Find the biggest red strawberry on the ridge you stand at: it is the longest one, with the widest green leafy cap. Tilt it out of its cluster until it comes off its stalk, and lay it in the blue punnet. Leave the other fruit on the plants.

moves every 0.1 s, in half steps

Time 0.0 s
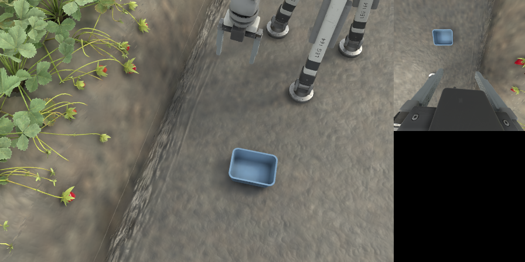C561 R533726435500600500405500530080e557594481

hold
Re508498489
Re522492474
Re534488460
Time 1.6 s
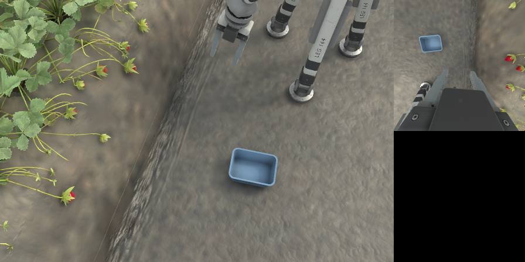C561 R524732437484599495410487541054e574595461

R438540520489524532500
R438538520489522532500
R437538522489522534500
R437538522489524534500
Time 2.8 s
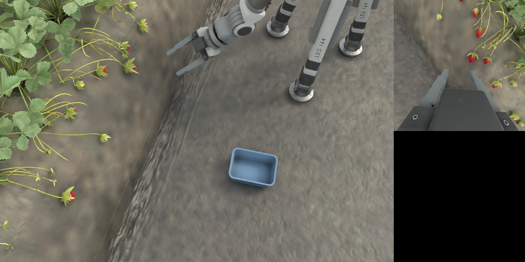C561 R489753449427568497457458580054e572630451

R439534524489524532500e504600497
R441534521489524534500e507604503
R440532519491522532500e502604512
R448526516492520528500e499588518
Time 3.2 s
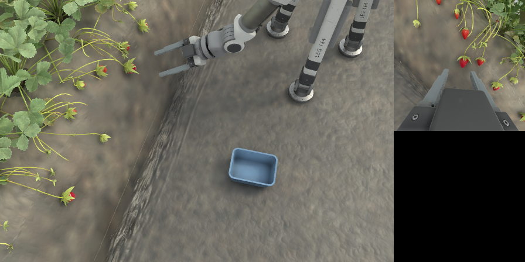C561 R479759452416554504477457587054e573649452

R459520512493516521500
R475512508494510515500
hold
hold
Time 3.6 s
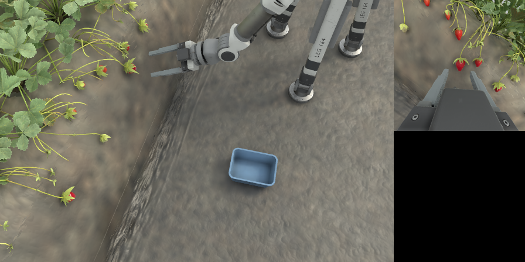C561 R474761454411545509488458590054e572658455

hold
hold
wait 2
R480514503500500502497
R459528506501500506496
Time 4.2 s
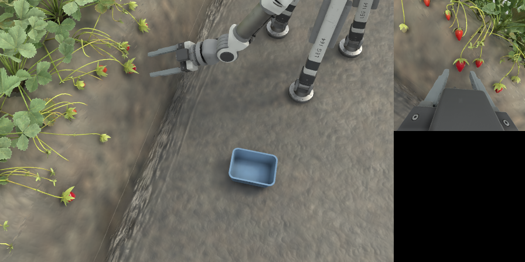C561 R472763454411544509488458590050e571659455

R441536509502500510500
R438532508502498510497
R442528507502498510500
R448524506501498508500
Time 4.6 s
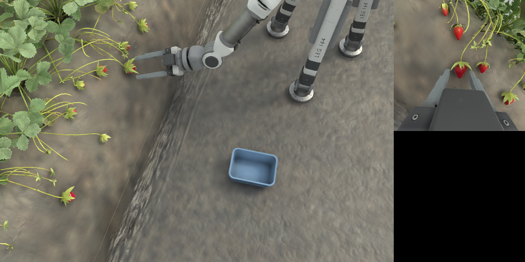C561 R461769456408539509490456589047e567673466

R460518504499500506500
R468512503499500504500
R482506501
hold
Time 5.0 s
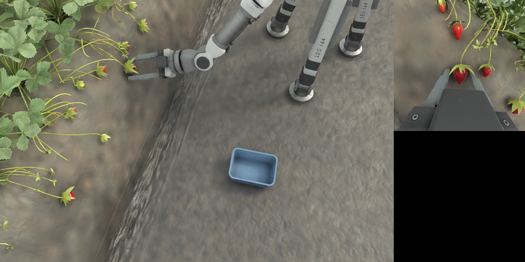C561 R456771456407536509492457590047e565684477

hold
R500500500500500500497
hold
R500500500500500500497
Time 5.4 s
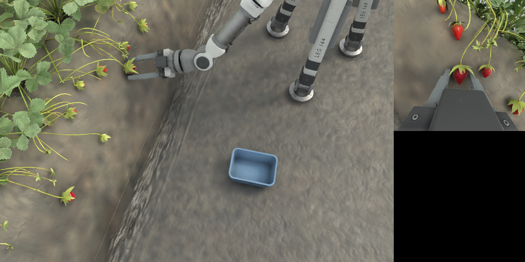C561 R456771456407536509492457590041e565684477

hold
R500500500500500500497
hold
R500500500500500500497
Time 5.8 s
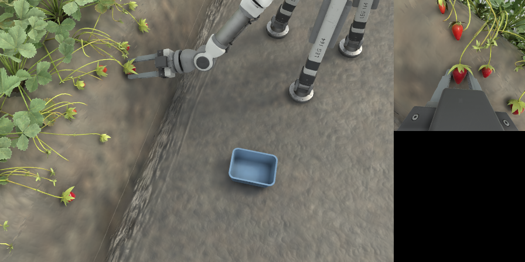C561 R456771456407536509492457590035e565684477

hold
R500500500500500500497
hold
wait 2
R508492499501498492497
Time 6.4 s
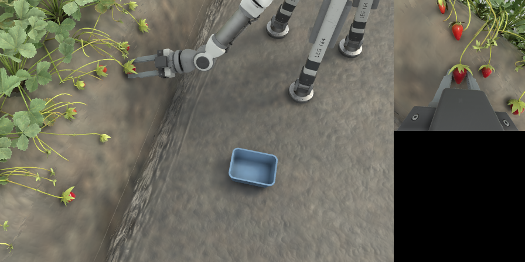C561 R456771456407536509492457590033e565684477

R516484498500498484496
R526470496498500472508
R528464496497500466500
R530456497496500462500
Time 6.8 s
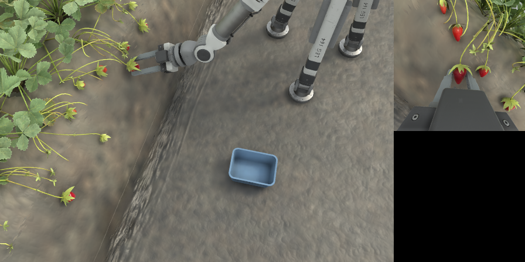C561 R459767456412547508486459590032e563666466

R528454500498502462500
R526452500498502462500
R522452501498502464500
R520454501496500464500
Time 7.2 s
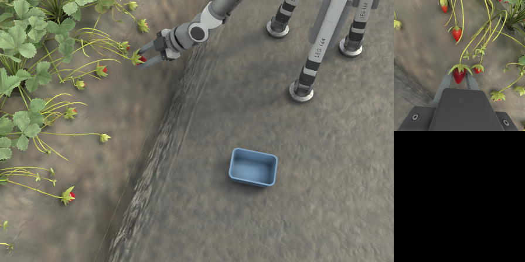C561 R464758456429570508476465591032e559645463

R516454500497502466500
R514454498496502464500
R510452496496500464500
R510456496497498468500
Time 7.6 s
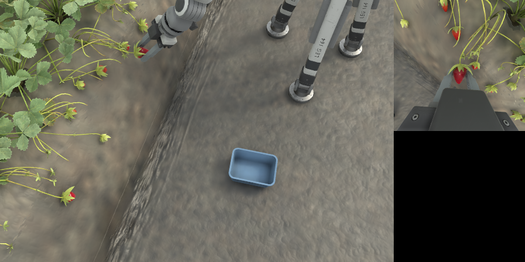C561 R467750456444583507470472591032e547629478

R508466497496498476500
R510478496498500484500
R512486496498500490500
R508490499499498494500
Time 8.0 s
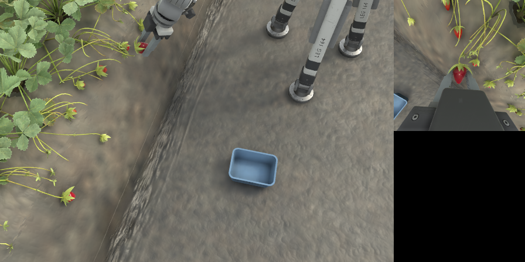C561 R469744455458591505466479592032e542625489

R504496499
hold
hold
hold
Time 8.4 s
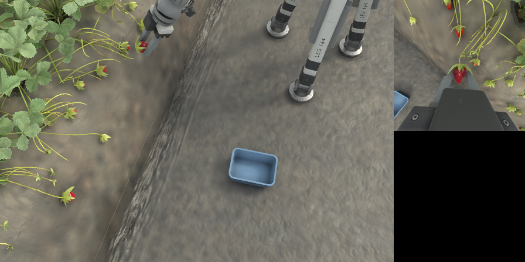C561 R469743455459591504465480592032e542624490

R525504490500502498500
R553508478497502496500
R587516462493500495500
R604522455493500495500
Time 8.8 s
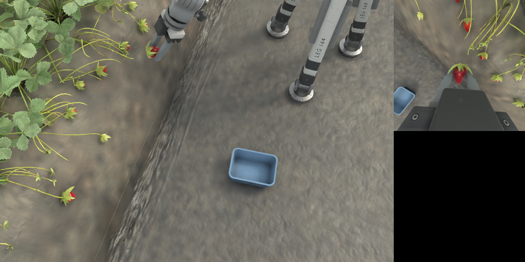C561 R477745452460592503465482592032e544621487

R616534450491500493500e540474433
R615538446491502491500e545488424
R609544449491500491500e547502424
R609548447493500491500
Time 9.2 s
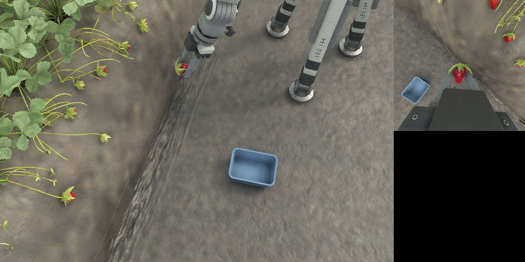C561 R501753441465594497465490593032e552618473

R609552449493500493500
R607554447491502493500
R607558447491500493500
R603562447491500493500
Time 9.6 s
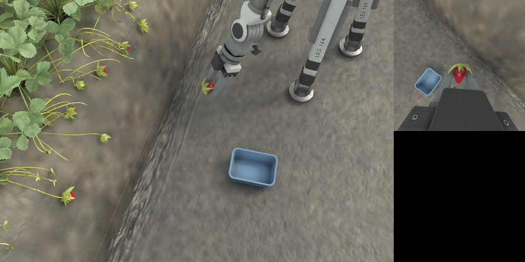C561 R521763431470595492465497594032e566623457

R601564448491500493500
R599566448491502493500e600564430
R595570449491502493500
R593574449491502493500
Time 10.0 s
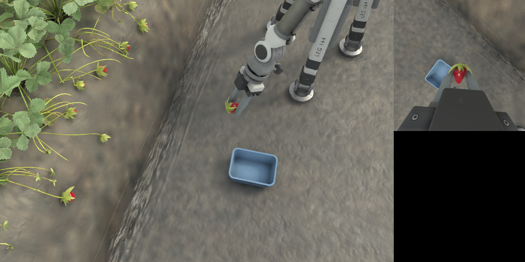C561 R539775422474596487466504594032e585634443

R593580449491500491500
R590582452491500493500
R584586455491500493500
R578592457491500493500
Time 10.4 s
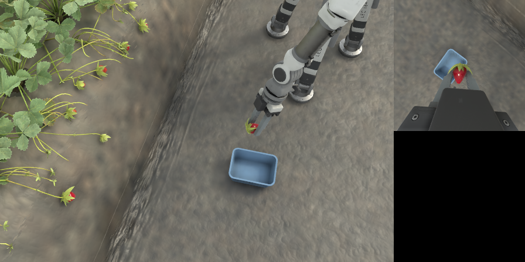C561 R556791413478596482466510594032e597649439

R573598460491500491500
R567604463491500491500
R558610469491500493500
R545614475489500494500
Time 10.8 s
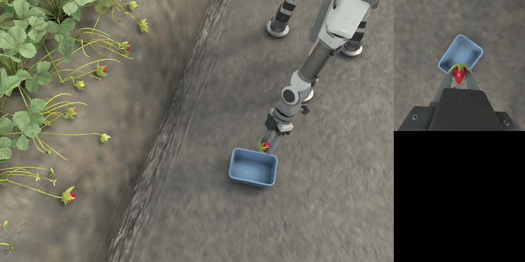C561 R568811407483596477467517593032e600668444

R528596485491500495500e475606561
R513572492493500495500
R501538496
R498514498
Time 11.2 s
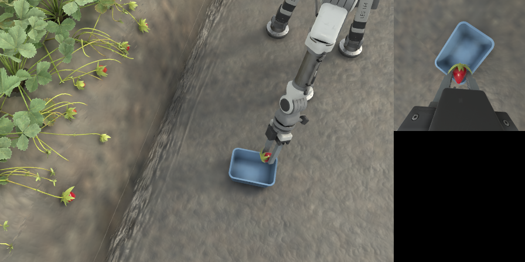C561 R571823405485595473468521592032e595684454

hold
hold
hold
R500500500500500500512
hold
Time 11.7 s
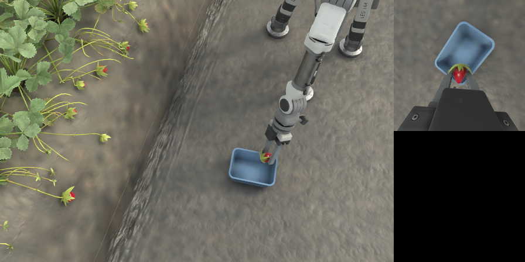C561 R571823405485595473467521592040e595685455

hold
hold
R500490500
R500470500
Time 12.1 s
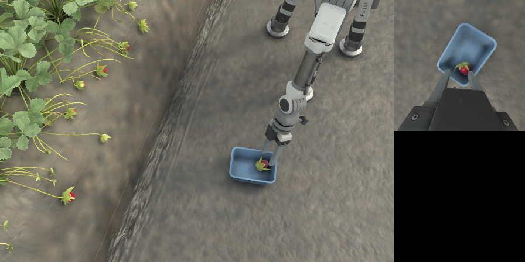C561 R571823405486595473468521592044e595684454

R500438500
R500408500
R500394500
R500396500e527390449
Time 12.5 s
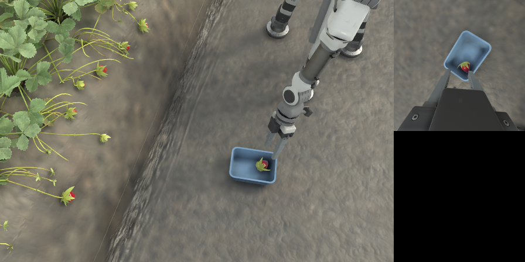C561 R571811405486595472467522592044e602668443

R500422502
R500458500
hold
R500500500
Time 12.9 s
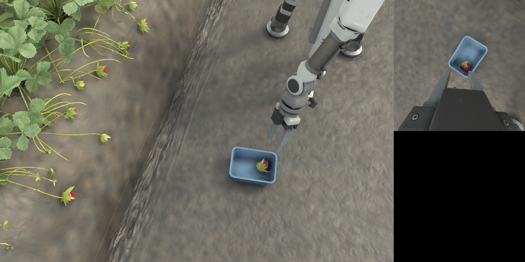C561 R571798405485595473467522592044e604657439

hold
hold
hold
hold
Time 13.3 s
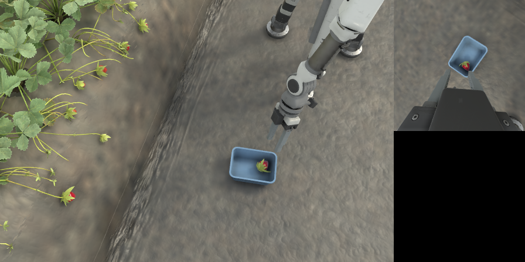C561 R571798405485595473467521592044e604657439

hold
hold
hold
hold
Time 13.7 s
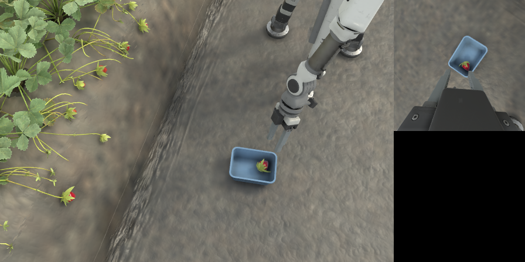C561 R571798405485595473467521592044e604657439

done
